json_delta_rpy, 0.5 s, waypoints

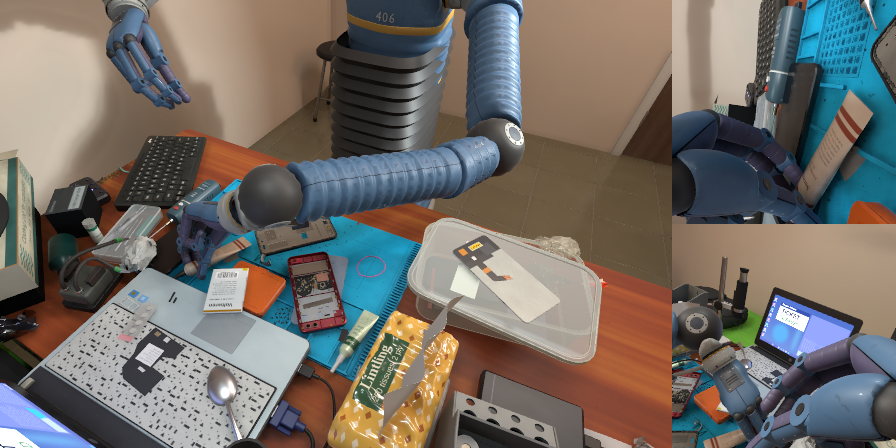R 820 -88 243, 0 58 -82, 91 33 23, 24, tips 15 22 145, 23 61 142, 6 61 142, -9 31 71. L 968 27 23, 43 -27 -86, 33 93 -12, 21, tips 15 -25 145, 24 -61 142, 6 -60 142, -9 -34 59. Camera 1224 434 521, -64 -34 -69, -48 88 1

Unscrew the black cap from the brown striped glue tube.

{"right": {"position": {"x": 0.1, "y": 0.5, "z": 0.0}, "grip": 0.21, "thumb": {"thumb_x": 0.0, "thumb_y": 0.3, "thumb_z": -0.1}, "index": {"index_x": 0.2, "index_y": -0.5, "index_z": -0.3}, "middle": {"middle_x": 0.0, "middle_y": 0.0, "middle_z": -0.3}, "ring": {"ring_x": -0.5, "ring_y": -0.2, "ring_z": -0.5}}, "left": {"position": {"x": -0.5, "y": 1.6, "z": -0.1}, "grip": 0.06, "thumb": {"thumb_x": 0.5, "thumb_y": -9.2, "thumb_z": -0.2}, "index": {"index_x": -1.1, "index_y": 6.8, "index_z": -2.3}, "middle": {"middle_x": 0.3, "middle_y": 4.4, "middle_z": -1.4}, "ring": {"ring_x": 0.0, "ring_y": -0.4, "ring_z": -0.9}}}
